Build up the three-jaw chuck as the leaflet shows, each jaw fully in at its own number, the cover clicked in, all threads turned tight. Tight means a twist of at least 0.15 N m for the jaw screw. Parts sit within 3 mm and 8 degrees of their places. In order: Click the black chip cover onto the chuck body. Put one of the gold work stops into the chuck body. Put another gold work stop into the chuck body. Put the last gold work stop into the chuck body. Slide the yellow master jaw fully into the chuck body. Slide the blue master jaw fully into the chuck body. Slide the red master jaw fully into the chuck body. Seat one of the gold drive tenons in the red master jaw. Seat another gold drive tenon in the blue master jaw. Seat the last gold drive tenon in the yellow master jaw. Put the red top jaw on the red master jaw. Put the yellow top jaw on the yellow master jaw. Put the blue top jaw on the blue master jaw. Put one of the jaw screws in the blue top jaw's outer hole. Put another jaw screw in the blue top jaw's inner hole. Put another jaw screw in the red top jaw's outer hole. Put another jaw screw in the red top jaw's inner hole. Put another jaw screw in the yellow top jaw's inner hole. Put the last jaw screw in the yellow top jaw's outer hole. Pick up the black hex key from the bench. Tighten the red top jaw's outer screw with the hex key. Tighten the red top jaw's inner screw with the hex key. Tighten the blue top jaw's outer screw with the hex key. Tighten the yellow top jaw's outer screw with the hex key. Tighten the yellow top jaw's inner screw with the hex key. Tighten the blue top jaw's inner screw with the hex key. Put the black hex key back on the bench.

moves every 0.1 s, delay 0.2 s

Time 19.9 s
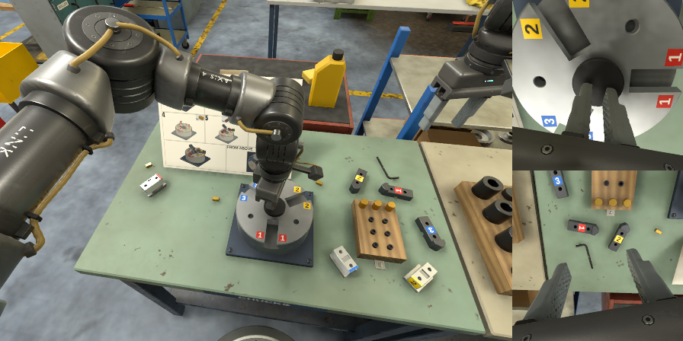C552 R591590346500600500402500482047e621503295 L506635330500600500466500406014e450540327

R480556493500477500500e504540521 L445490504500482500500
R481557494500478501500e499537520 L446490505500482500500
R481556493500478501500e497540520 L446490505500482500500
R481555492500477500500e494538520 L446490503500482500500
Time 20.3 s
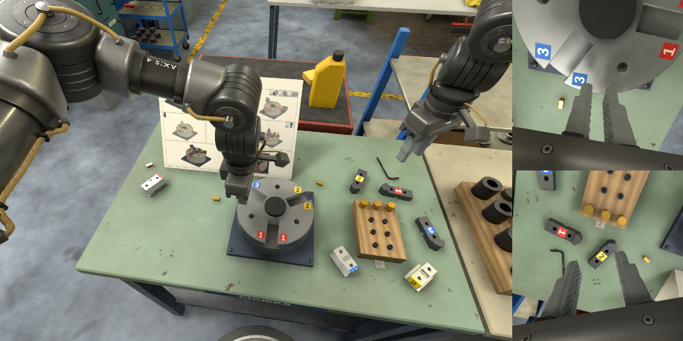C552 R585609344500600500410500457038e623514301 L488632332500600500486500401014e436538328

R481553492500478500500 L446490502499482500500
R483548494501481500500 L446491503499482500500e449490487
R486541495501484500500e491530513 L446490504499483501500e452489485
R490531496500487500500e496528508 L445490504500482501500e454481481
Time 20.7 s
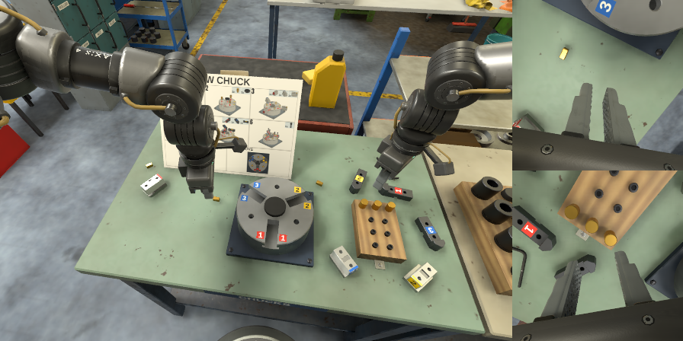C552 R577630341500600499426500432038e620529309 L468628333501600500510500401014e414535326

R493522497500491501500 L447490504500483500500e457483479
R496512498500495501500 L452491503500484500500
L460493502500487500500
L470495501500490501500
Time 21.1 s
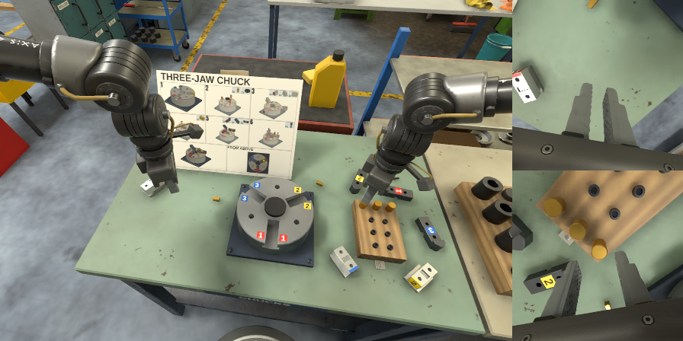C552 R574642340500600500438500421038e617540313 L445624335501600500535500406014e392529317

L478496501500493500500
L489498501500496500500
L496499501
hold
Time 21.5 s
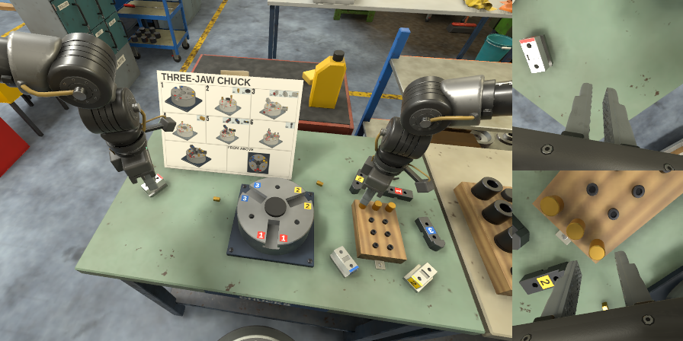C552 R574642340500600500439500421038e618540313 L436622335501600500545500411014e386529313

hold
hold
R500506500
R500512499
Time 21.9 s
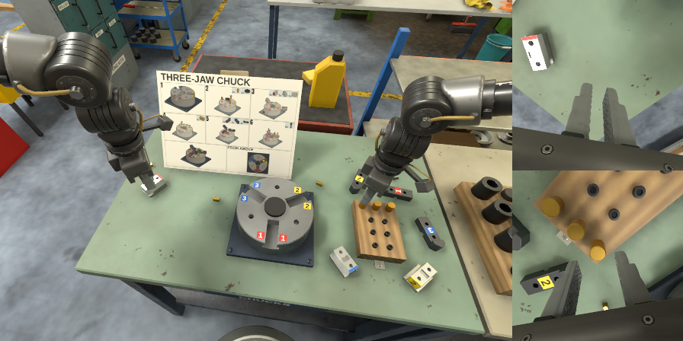C552 R574642340500600500439500421038e617540313 L435622336500600500545500411014e384529312

R501516499
R501515499
R501515499
R500514499
